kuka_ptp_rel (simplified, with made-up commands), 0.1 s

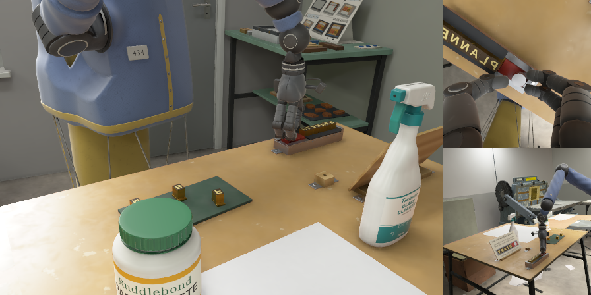R joints 129 6 -123 116 -44 21 -89, 610 129 47, 1 9 -100, 30 -95 -8, 29, tips 0 -26 159, 15 25 161, -15 25 161. Torso joints 587. Base. Camera 1165 -745 456, -62 67 -41, 72 69 2

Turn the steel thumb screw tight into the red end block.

PTP_REL {A1 0.82, A2 -0.53, A3 -0.96, A4 0.10, A5 1.29, A6 0.37, A7 -10.13}
GRIP(29.4)
